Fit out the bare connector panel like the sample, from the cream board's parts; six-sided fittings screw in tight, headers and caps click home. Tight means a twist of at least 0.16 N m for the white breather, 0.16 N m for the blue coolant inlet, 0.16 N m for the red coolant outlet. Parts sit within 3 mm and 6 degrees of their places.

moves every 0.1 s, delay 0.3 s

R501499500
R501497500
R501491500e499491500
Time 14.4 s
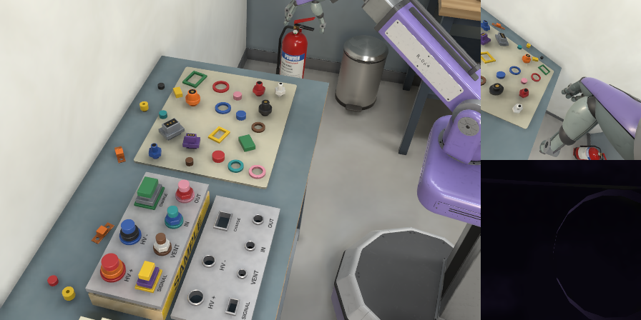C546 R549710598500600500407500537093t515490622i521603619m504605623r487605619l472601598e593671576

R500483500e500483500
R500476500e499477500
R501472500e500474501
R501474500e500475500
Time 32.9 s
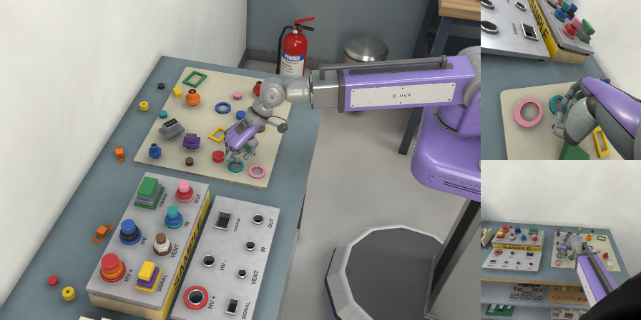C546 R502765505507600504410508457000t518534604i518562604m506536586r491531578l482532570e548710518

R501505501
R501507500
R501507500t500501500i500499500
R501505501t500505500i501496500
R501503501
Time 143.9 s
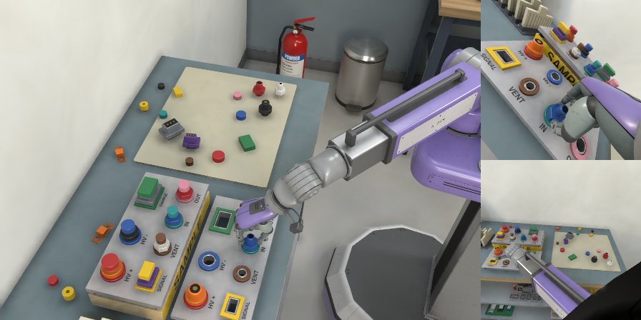C546 R508758431501600500400501509010t514525621i515569623m507532570r492529564l483531557e556706450

R502498500501521500500
R502498500501519500500
R502498500500519500500
R502498500500519500500
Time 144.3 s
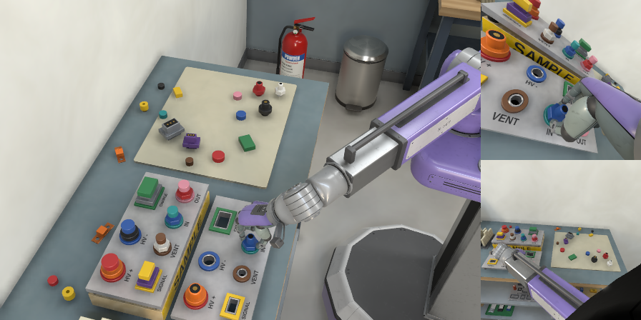C546 R508758431500600500414500552010t515525622i515569623m507532570r492529564l483531557e555706437

R502498500500519499500
R502498500501520499500
R502498500501520500500
R502498500500519500500
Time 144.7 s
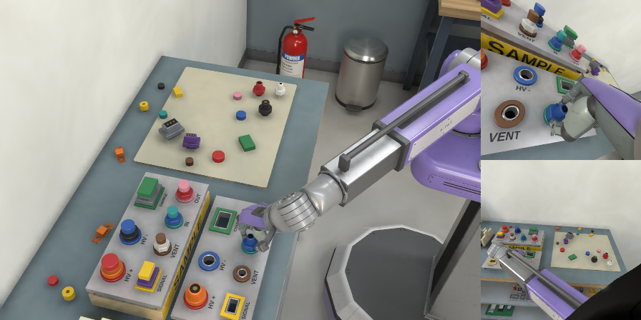C546 R508758431499600500431500572010t515525622i515569623m507532570r492529564l483531557e551706431

R502498500500519500500
R502498500500519499500
R503498500500517499500
R503498500500512499500
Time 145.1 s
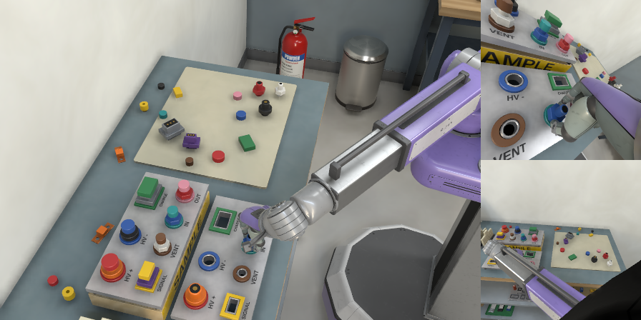C546 R508758431499600500456500590010t513525622i515569623m507532570r492529564l483531557e544706424

R503498500501508500500
R503498500500507500500t508520494
R503498500500507499500
R503498500500507499500
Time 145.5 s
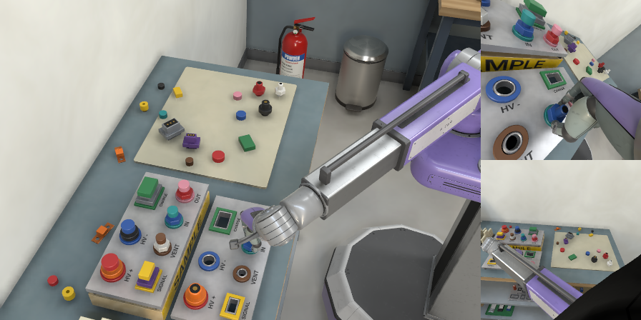C546 R508758431499600500472500596010t511525621i516569623m507532570r492529564l483531557e540706422

R503498500500508499500t510520493
R503498500500508500500
R501499501500499500500
R501499501500496500500
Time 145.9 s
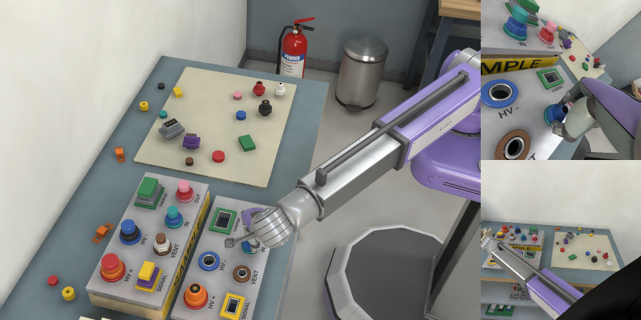C546 R508758431499600500480500598010t511525622i516569623m507532570r492529564l483531557e538706421

hold
hold
hold
R501498500t507516495i501483496r500500499
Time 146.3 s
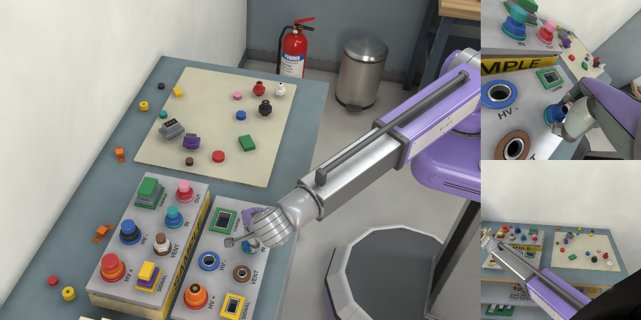C546 R508758432499600500480500598011t513525621i516568623m507532570r492529564l483531557e538706421

R501497500t502506499i500494499l501500500
Rt500499500i501500500r499500500l499500500
Ri501500500r499500500l499500500
Rt500499500i500501500r500500499l500500501
Rr501500500l501500500
Rt501497500i500502500
Rt501495500i500505500m500500504r500500503l500500502
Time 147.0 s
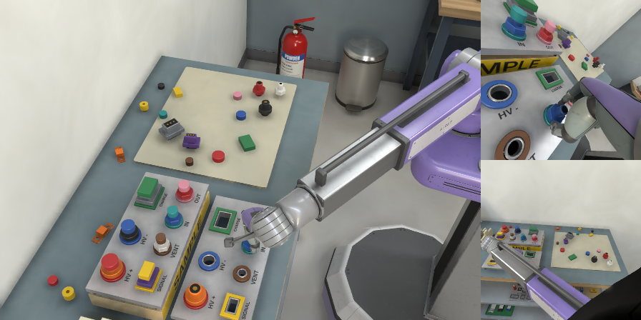C546 R508758431499600500480500598014t512523622i516571623m507532570r491529564l482531556e537706421

Rt502496500i500505500m500501507l501499506
Ri499503500m499502509r499501509l500500510
Rm499503509l500501510
Rm500501505r500501504
R501495501m500501503r500501503l500502505
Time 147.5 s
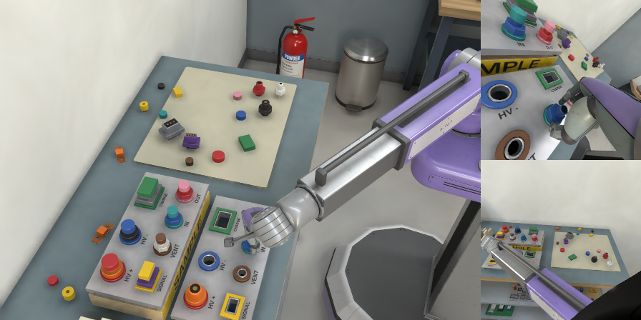C546 R508758431499600500481500598021t514519622i516576623m507533577r492529570l483530562e537706421

R501489501m500501503r500501503l500501502
R501480501l500501502
R501473501m500501503l500500502
R498473505500499500500i500497500m500501503
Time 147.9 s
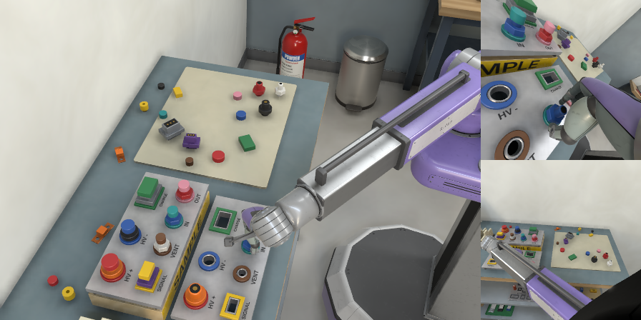C546 R508756431499600500480500598023t514518622i515577623m507535583r492531577l482532569e537704421

R493477513500498500500t501505499i501492499m500501501r500500499l501500500
R486482526500497500500t501501500i500499500m500501501r500501500l501500501
R479486541500495500500t501502500
R473489552500493500500t500500501
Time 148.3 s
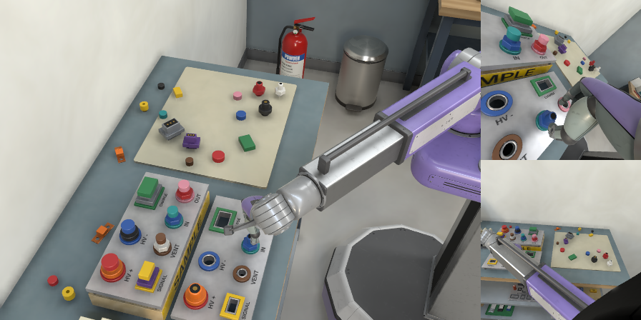C546 R507746433499600500479500598020t515519621i515573623m507536586r492531578l482532570e537696423

R469492558500492500500
R469495559500492500500r500499500
R468496561500492501500
R468497561500492501500
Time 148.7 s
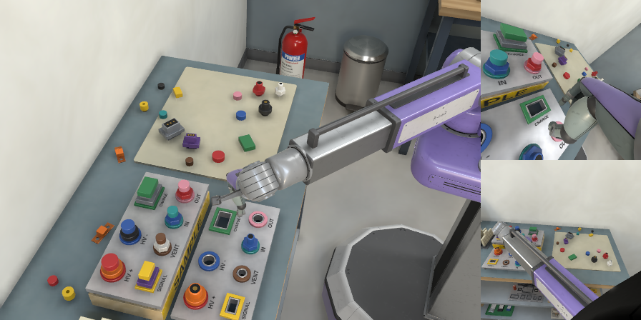C546 R498741450500600500472500596020t515520622i515575623m507536586r492532578l482532571e532692436

R468499561501492501500
R468500561501492501500
R468501561501492501500
R468502560500492501500
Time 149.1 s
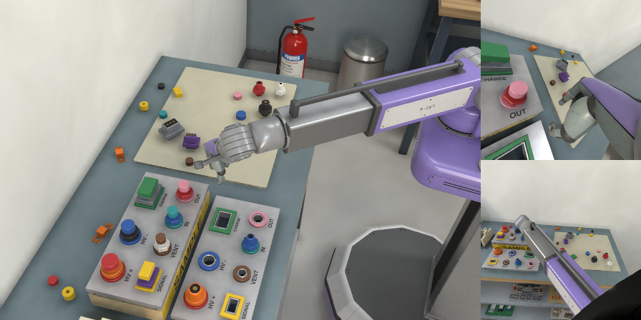C546 R484740475500600499461501592020t515520622i515575623m507536586r492531579l482532571e523691458

R468503561500492501500
R468505561500492501500
R469506559501493501500
R470508556501493500500
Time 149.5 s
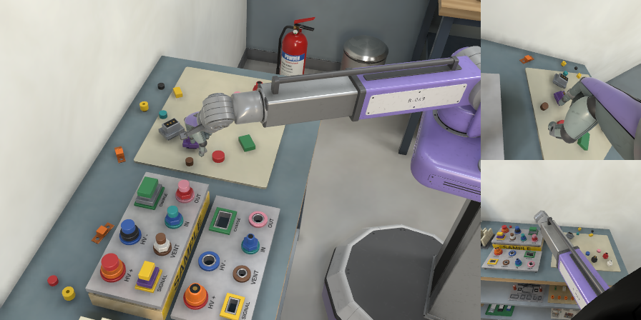C546 R470741499500600499451501587020t515520622i515575623m507536586r492531579l482532571e513691480

R473509552500493500500
R478510543500494501500
R483511533500496501500
R489511522500497501500
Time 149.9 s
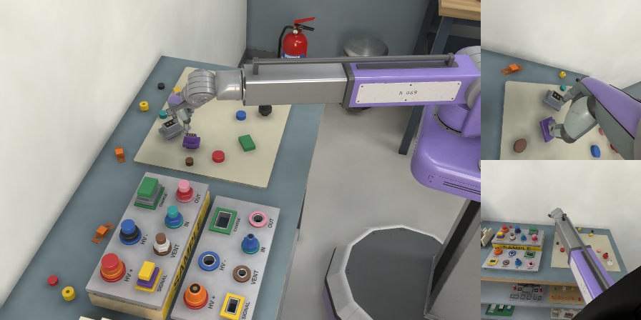C546 R457744523501600500442501581020t515521622i515575623m507536586r492531579l482532571e503694502

R494510513
R499506505
R500502501
hold
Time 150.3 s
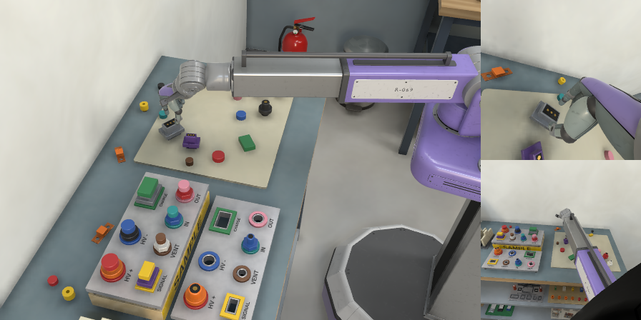C546 R450749536501600500437501578020t515521622i515575623m507536586r492531579l482532571e496698516

hold
hold
R501504500
R500509500t500502500i500496500
R499512499t500506500i500493500
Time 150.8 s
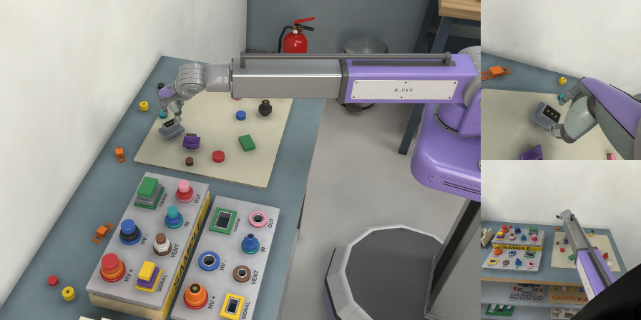C546 R450751536500600500437500578020t515521622i515575623m507536586r492531579l482532571e496700517

R500512499i500492500
R501510500t500505500
R501506501t500505500i500497500
R501502501t500504498i500494499r500500498l500500499
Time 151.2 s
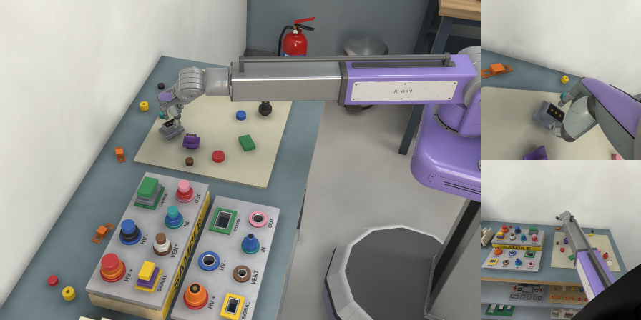C546 R449755536500600500437500578014t515524622i515570623m507536586r492531579l482532571e495703517

Rt501510497i502488498m500498496r500499496l501500497
Rt502515495i503482496l502499496
Rt501516495m500498496r500499496l502499496
R501498500t501518495i502483496m500498496r500499496l502499496
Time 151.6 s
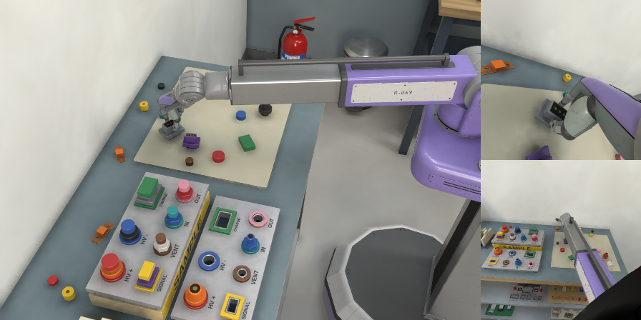C546 R449757536500600500437500578010t515527622i515566623m507536586r492531578l482532570e495705517

R501491500m500498496r500499496l501499496
R502482499m500499496r500499496l501499496
R506471492500498500500t502517494m500499496r500499496l501500496
R510465481500495500500i502485496m500499496r500499496
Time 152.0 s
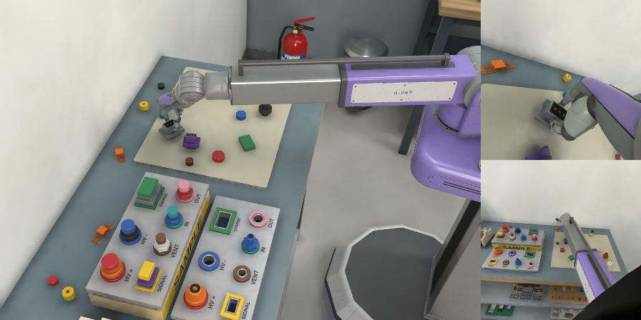C546 R449756536500600500437500578007t515527622i515564622m507533580r492530573l484530564e495705516

R518464465500492500500m500499496r500499496l500500498
R525468451500490500500t502518494m500499496r500499496l500500498
R529475442500488500500
R530482439500487500500i503483496m500500497r500500496l500501499
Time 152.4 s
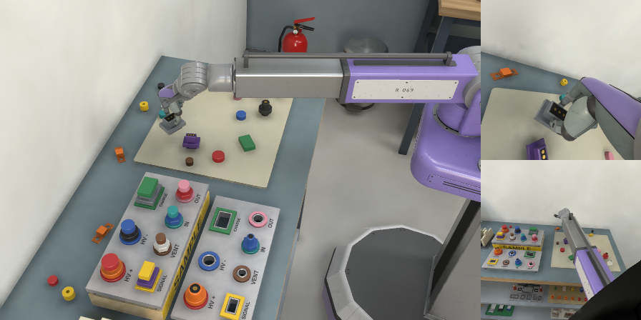C546 R452745530500600500433500575006t515527622i515565623m507532576r492529569l484530560e497697514

R531488437500486500500
R532492435499486500500
R532496434499486500500
R531499436499486500500
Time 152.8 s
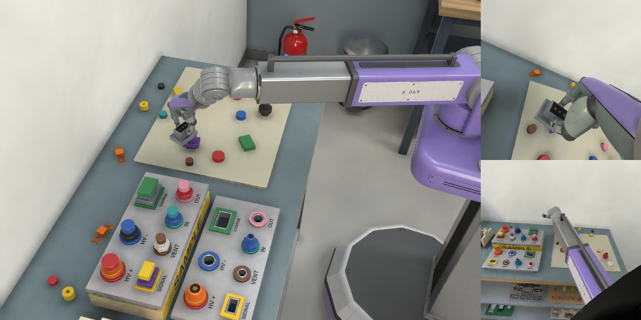C546 R463736506500600501422500562006t515528622i516565623m507532572r492528566l483530557e511688497

R531504436499486500500
R531508436499486499500
R529512441499487499500
R525516449499489500500
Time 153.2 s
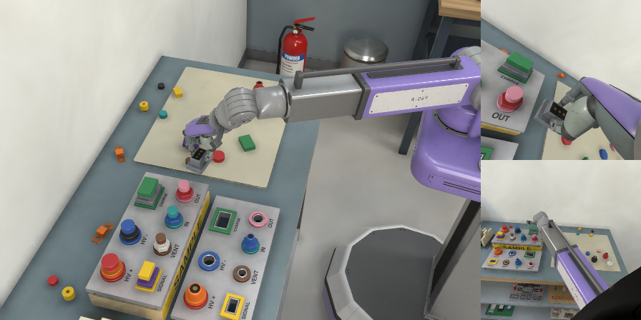C546 R476735479500600501411499545006t515528622i516565623m507532571r492528565l483531557e526687479

R519520462499492500500
R514521474500494500500
R507517487
R503512496t503517495m500501499r499501498
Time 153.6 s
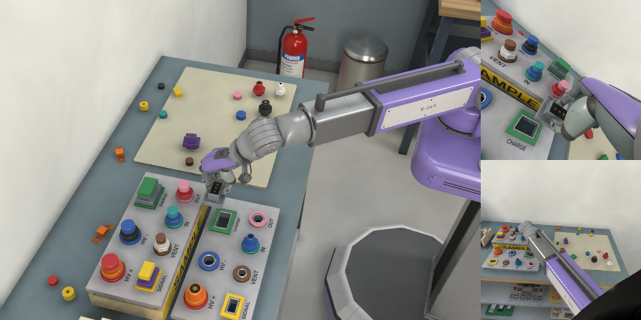C546 R488741456500600500404500529006t515528622i516565623m507532571r492528565l483531557e537691463

R501506500
hold
hold
hold
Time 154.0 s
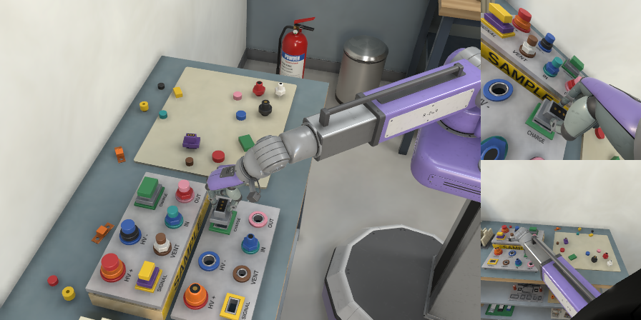C546 R490748450500600501403500526006t516528622i516565623m507532570r492529565l483531557e541697458

R501500501
R502502501
R503503502
R502502502
R501501501
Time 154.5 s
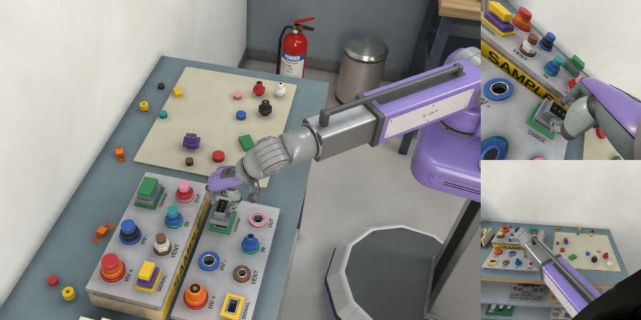C546 R490749450500600500403500526006t516528622i516565623m507533570r492529565l483531557e541699458

R501501501
R501502501
R501503501
R501504500
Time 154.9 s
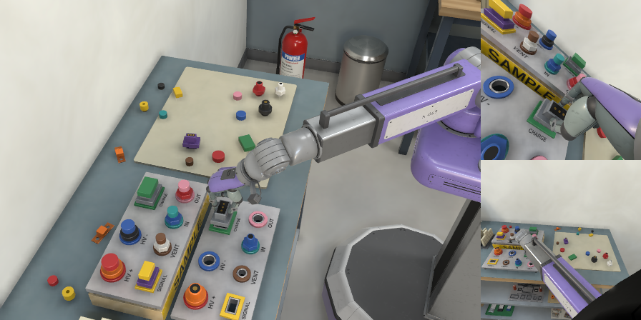C546 R491750451500600500403500526006t516528622i516565623m507533570r492529565l483531557e541699459

R501504500
R501504501
R501503501
R500503501
